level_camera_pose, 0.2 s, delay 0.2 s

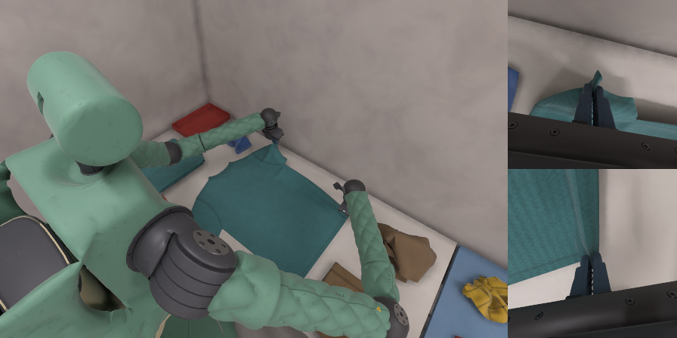R 433 1074 733, 15 97 17, 64 -22 73, 4. L 114 996 1139, 21 95 24, 75 0 -66, 4. Base. Camera 1124, 0 73 68, 100 0 0
R608769433515597517564478573004 L529749535521595524575500434004 B500500500

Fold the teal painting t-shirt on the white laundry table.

R605766429524593527562464570001 L518740523526592530575500434005
